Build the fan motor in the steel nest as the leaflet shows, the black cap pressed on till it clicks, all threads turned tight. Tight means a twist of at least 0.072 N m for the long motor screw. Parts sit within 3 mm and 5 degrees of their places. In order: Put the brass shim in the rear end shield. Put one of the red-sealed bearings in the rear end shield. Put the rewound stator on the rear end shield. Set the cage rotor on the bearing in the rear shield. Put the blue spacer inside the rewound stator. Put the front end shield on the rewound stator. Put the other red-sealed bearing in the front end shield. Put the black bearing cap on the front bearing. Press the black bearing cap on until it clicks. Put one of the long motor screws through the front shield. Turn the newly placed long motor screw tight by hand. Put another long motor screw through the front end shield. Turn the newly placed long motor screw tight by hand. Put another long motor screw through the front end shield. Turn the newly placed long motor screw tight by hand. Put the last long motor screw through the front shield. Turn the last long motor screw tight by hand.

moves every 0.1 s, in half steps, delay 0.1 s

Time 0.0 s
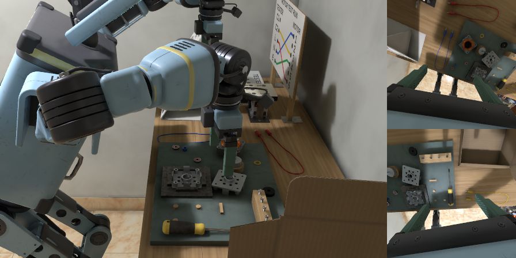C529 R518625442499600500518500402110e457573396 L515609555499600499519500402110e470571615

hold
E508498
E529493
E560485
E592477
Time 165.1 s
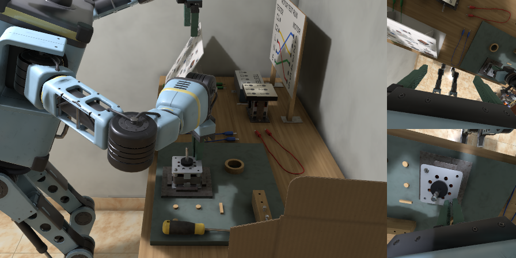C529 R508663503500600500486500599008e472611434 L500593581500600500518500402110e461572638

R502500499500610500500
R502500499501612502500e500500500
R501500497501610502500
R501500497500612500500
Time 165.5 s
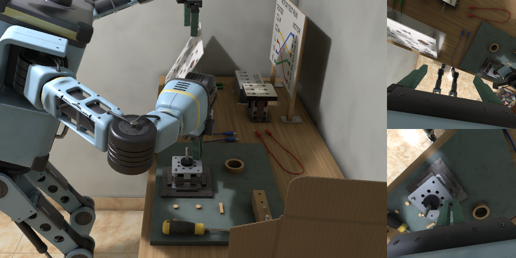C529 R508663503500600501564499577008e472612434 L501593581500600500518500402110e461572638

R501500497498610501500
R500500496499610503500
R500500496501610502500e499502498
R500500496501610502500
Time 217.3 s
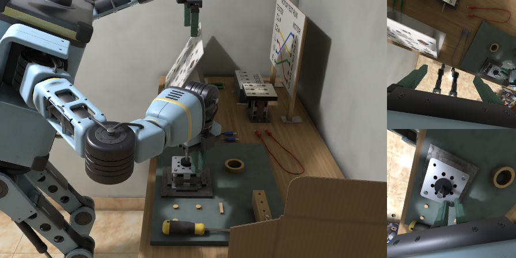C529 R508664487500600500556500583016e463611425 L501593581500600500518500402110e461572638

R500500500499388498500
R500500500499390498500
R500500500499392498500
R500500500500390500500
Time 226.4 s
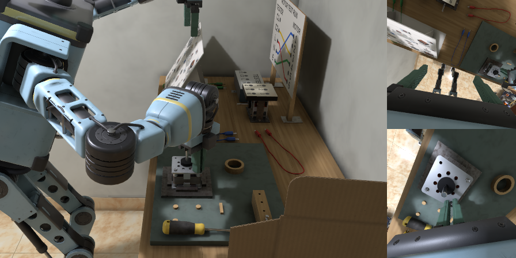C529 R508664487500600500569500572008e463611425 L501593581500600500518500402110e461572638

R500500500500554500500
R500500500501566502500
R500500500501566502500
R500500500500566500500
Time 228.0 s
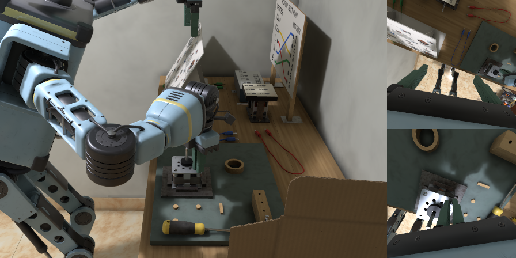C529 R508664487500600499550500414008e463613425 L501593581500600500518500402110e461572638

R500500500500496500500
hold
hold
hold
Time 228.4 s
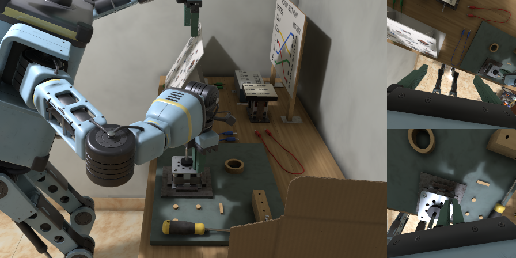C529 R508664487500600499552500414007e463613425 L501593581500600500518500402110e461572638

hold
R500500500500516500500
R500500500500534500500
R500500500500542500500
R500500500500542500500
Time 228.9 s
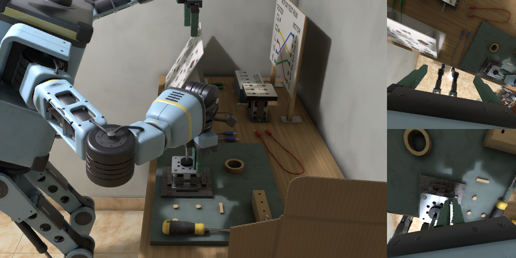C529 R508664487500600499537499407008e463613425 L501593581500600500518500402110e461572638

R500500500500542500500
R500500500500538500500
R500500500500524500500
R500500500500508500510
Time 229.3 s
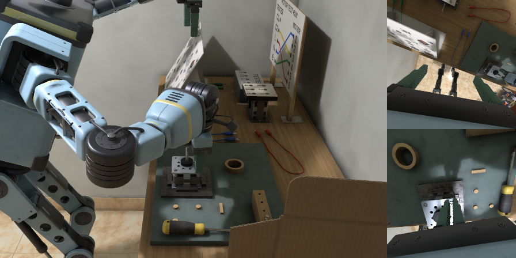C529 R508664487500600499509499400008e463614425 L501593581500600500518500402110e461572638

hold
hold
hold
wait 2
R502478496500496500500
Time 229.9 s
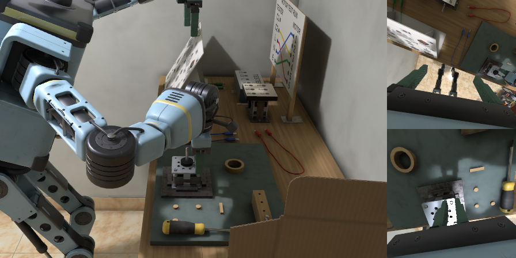C529 R508664487500600499508499400018e463614425 L501593581500600500518500402110e461572638

R510458489500486500503
R529464471500462500500
R546482452500438500500
R556496441500424500500e497484495
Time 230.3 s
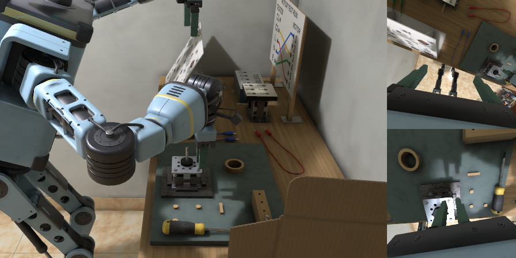C529 R512657483500600499528499404021e463611424 L500593581500600500518500402110e461572638

R561502438500418500500
R559506439499416498500
R558508440499416498500
R559506439499418498500
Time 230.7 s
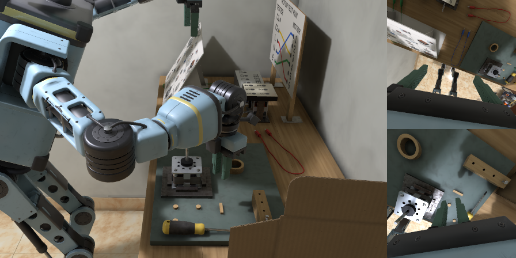C529 R527658468499600500583500444021e463609425 L501593581500600500518500402110e461572638

R560508441499420498500
R557510443499420498500
R556512441499420498500
R556512441499420498500
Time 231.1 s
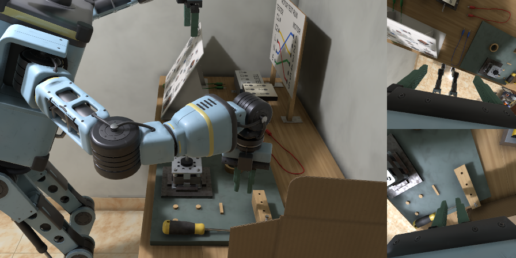C529 R538659456500600500600500494021e467610429 L501593581500600500518500402110e461572638

R551512449499428498500e526492524
R540510462497446499500
R525506476497464499500
R510502489499482498500
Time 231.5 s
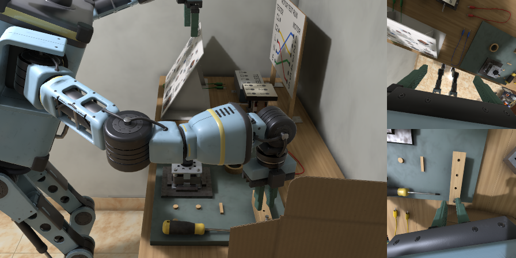C529 R548662446499600500592501539021e473608434 L501593581500600500518500402110e461572638

R502502496
hold
hold
hold
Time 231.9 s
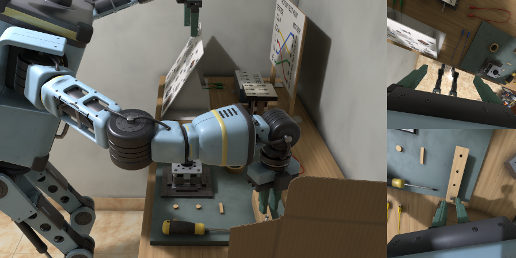C529 R549662445500600500590500544021e473609434 L501593581500600500518500402110e461572638

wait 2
R501514502
R500526504
R499528503
R500520500
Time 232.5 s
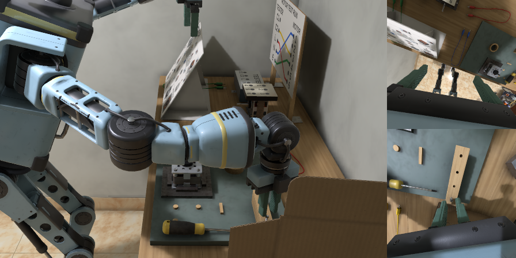C529 R549666446500600500590500544021e473610434 L501593581500600500518500402110e461572638

R500510500
hold
R500500500500500500479
hold
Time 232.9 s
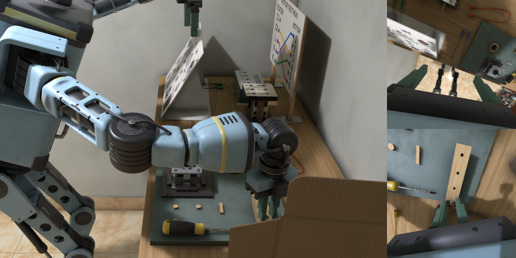C529 R549667446500600500590500544020e473611434 L501593581500600500518500402110e461572638

hold
hold
hold
hold
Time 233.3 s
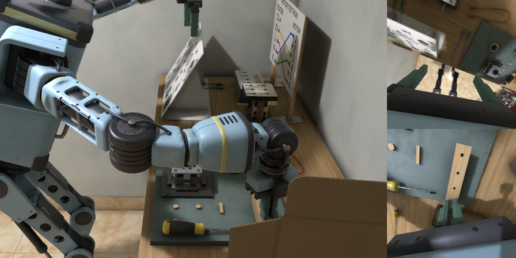C529 R549667446500600500590500544007e473611434 L500593581500600500518500402110e461572638

R500478500
R500450500
R500424500
R496412505500496500500
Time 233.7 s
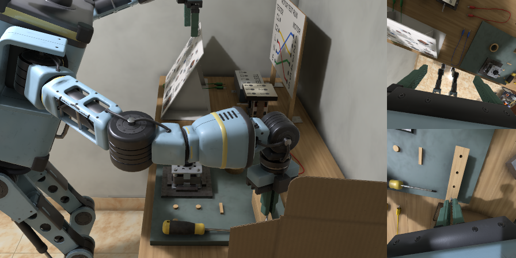C529 R549658446500600500590500544007e473607433 L501593581500600500518500402110e461572638

R482422520500484500500
R462442538500470500500
R444458554500456500500e473486470
R430468567501446502500e470486469
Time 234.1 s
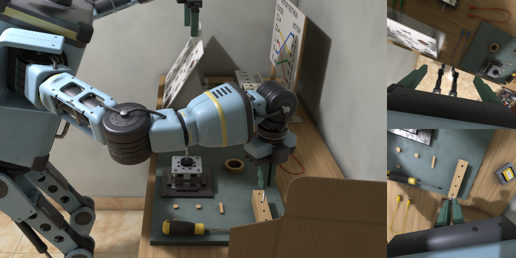C529 R543645452501600499582500558007e469603429 L501593581500600500518500402110e461572638

R425474574501440502500
R425478574501440502500
R427476573501440502500
R425476574501440502500
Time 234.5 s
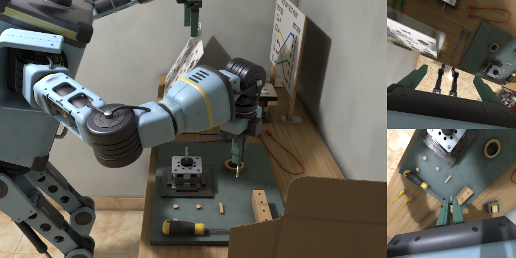C529 R525638469501600500543500590007e465602425 L501593581500600500518500402110e461572638

R425476574501440502500
R425476574500440500500
R426482576500440500500
R426494576501440502500
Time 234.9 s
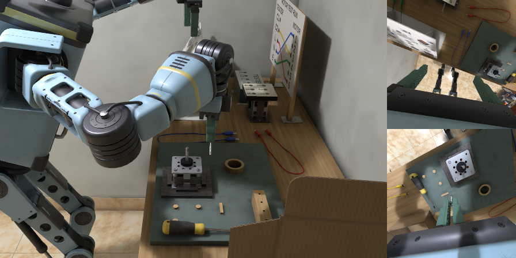C529 R509633485501600499499501600007e466601425 L500593581500600500518500402110e461572638

R431518571501444502500e516504516
R434544565501448502500
R451560550501460502500
R466568536501472502500
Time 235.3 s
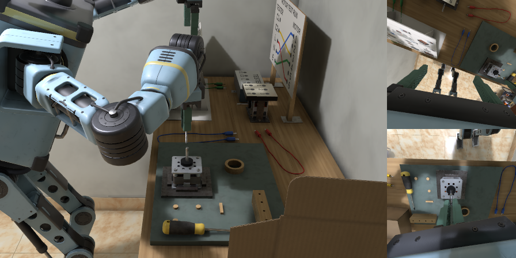C529 R495641499501600500462501593007e469604429 L500593581500600500518500402110e461572638

R478556522501482502500
R488536512500490500500
R494518506
hold
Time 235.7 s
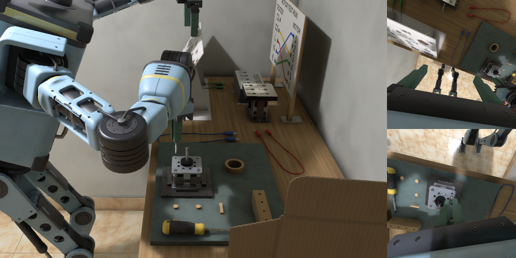C529 R492650502500600500454500589007e469608430 L501593581500600500518500402110e461572638

hold
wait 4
R502502499
R502508499
R502512499
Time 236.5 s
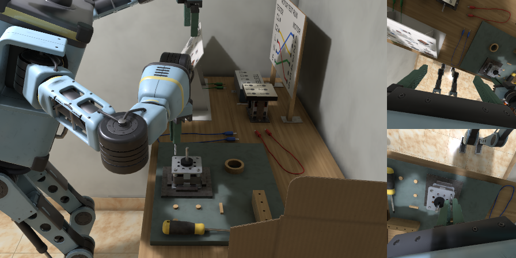C529 R492650502500600500454500589007e469609430 L501593581500600500518500402110e461572638

R500512500
R500510500
R500510500
R500510500
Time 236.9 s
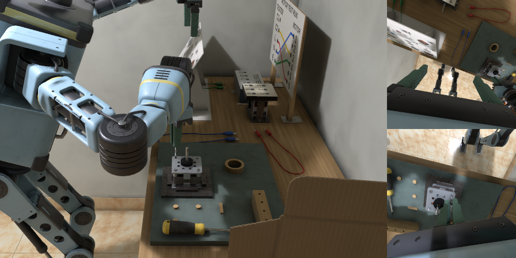C529 R492653502500600500454500589007e469610429 L501593581500600500518500402110e461572638

R500512500
R500512500
R500512500
R500510500
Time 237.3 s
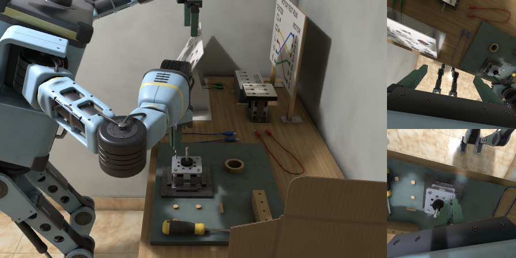C529 R492656502500600500454500589007e468611429 L501593581500600500518500402110e461572638

R500510500
R500512500
R500512500
R500512500
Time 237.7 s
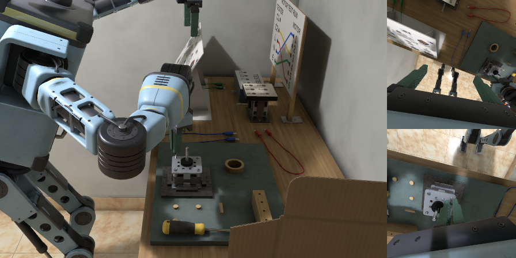C529 R492658502500600500454500589007e468612429 L501593581500600500518500402110e461572638

R500512500
R500510500
R500510500
R500512500
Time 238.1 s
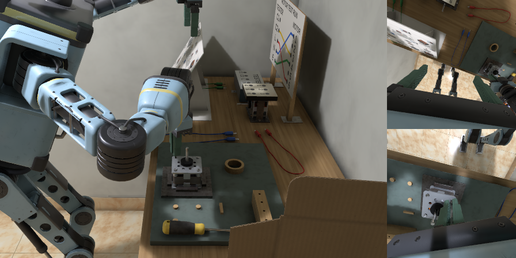C529 R492661502500600500454500589007e468613429 L501593581500600500518500402110e461572638

R500512500
R500510500
R500510500
R501510497
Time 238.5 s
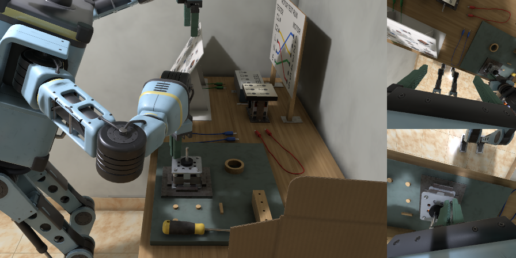C529 R492663502500600500454500589008e467613429 L500593581500600500518500402110e461572638

R501508497
R502500499500500500500
hold
hold
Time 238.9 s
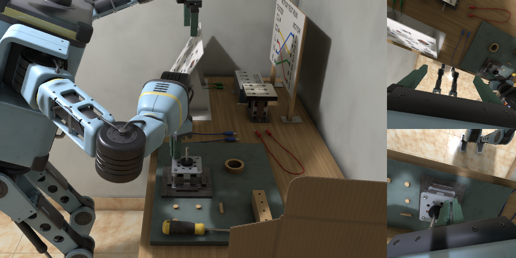C529 R492663502500600500454500589007e467613429 L500593581500600500518500402110e462572638

hold
hold
hold
R501500497500546500500
R501500497500590500500
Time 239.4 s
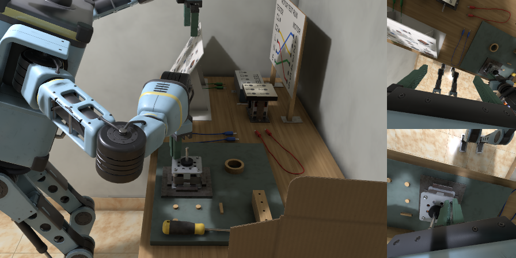C529 R492663502500600500475500597007e467614429 L500593581500600500518500402110e461572638

R501500497501606502500
R501500497501610502500
R502500496498608501500
R502500496498608501500e501500502
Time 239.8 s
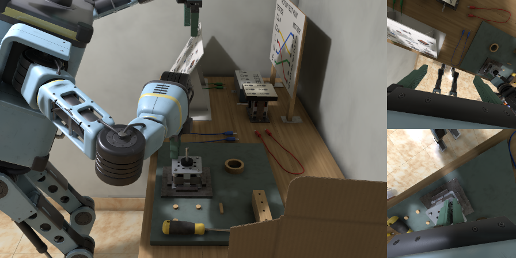C529 R492663502500600500544500590007e467616430 L500593581500600500518500402110e461572638

R501500495498610501500
R501500495499610503500
R501500495499608503500
R500500493498608501500
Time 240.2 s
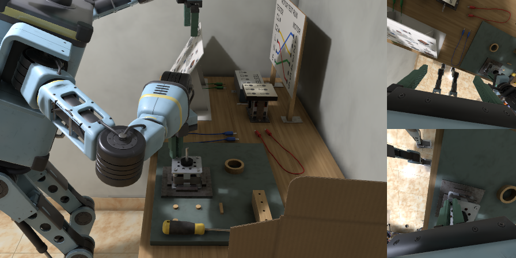C529 R492663503500600501598500519007e467617430 L501593581500600500518500402110e461572638

R499500494498608501500
R499500494498610501500e500502500
R499500494499610503500
R499500494499610503500
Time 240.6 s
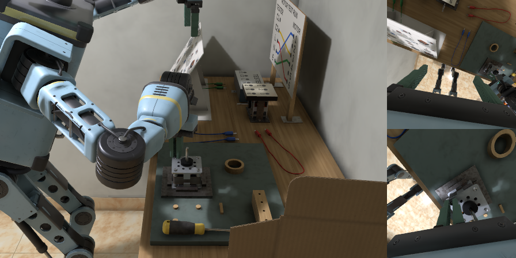C529 R493663502500600501581500441007e466618430 L501593581500600500518500402110e461572638

R497500495499608503500
R497500495499608503500
R497500495499608503500e500502500
R495500496499610503500
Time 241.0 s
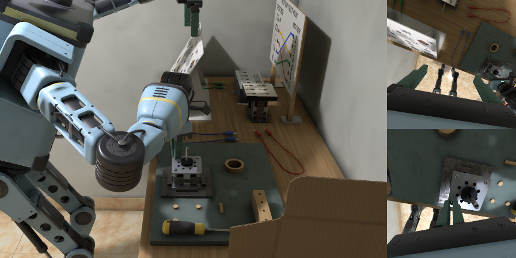C529 R493663502501600500523500403007e466620430 L501593581500600500518500402110e462572638

R495500496499608503500
R496500498502608503500
R496500498502610503500
R496500498499608503500
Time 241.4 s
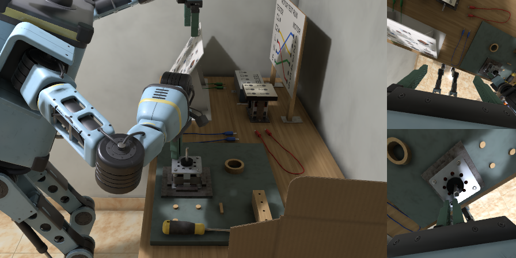C529 R493663502500600501445501417007e466622431 L501593581500600500518500402110e462572638

R496500498499608503500e498504501
R497500499501608502500
R497500499501610502500
R497500499501594502510
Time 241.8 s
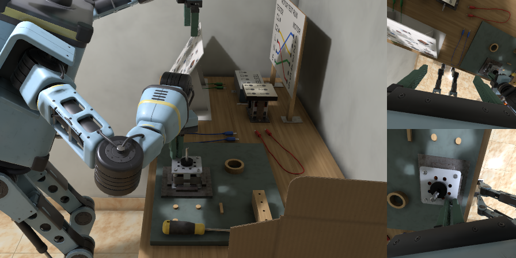C529 R492663502500600500400500492007e465624431 L501593581500600500518500402110e461572638

R497500499500516500508
R500500500500434500500
R500500500500396500500e503486498
R500500500499390498500
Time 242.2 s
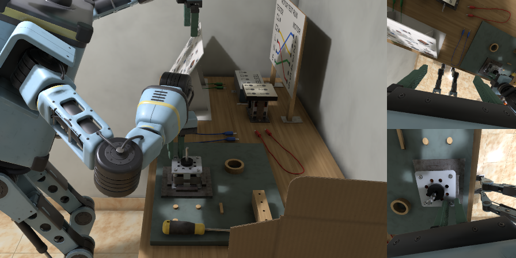C529 R492663502500600501409500458015e465623431 L500593581500600500518500402110e461572638

R500498500499388498500
R500500500499388498500
R500500500499390498500
R500500500500390500500
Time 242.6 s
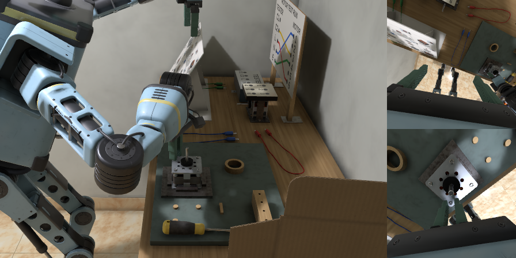C529 R492663502500600500481500402015e466621430 L501593581500600500518500402110e461572638

R500500500500390500500e503486498
R500500500499390498500
R500500500499388498500
R500500500499390498500
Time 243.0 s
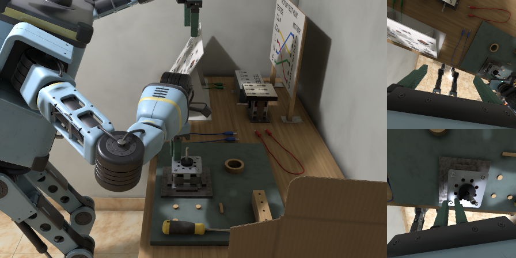C529 R492663502500600500561500420015e466619430 L501593581500600500518500402110e461572638

R500500500499390498500
R500500500500390500500
R500500500500390500500e502490499
R500500500499390498500
